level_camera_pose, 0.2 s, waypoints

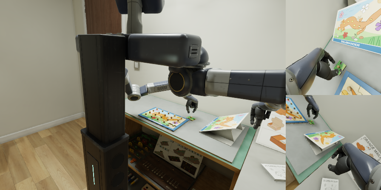R 518 329 612, 1 100 3, 30 -4 95, 12, tips 15 28 125, 15 66 126, 6 44 74, -10 40 66, -21 39 60. L 359 444 984, 3 100 0, -97 3 -26, 11, tips 15 -28 124, 15 -66 126, 6 -43 74, -10 -40 66, -21 -40 59. Base. Camera 518, 1 32 95, 100 -4 0
R630582403501600503530496595012t500500500i500500500m500500500r500500500l500500500 L590611496503600500403503474011t500500500i500500500m500500500r500500500l500500500 B500500500

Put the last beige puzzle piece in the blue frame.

R629582403501600503530496595012t500499500m500499499r500500499l500500499 L592615498503600501405504470011t500499500l500500499
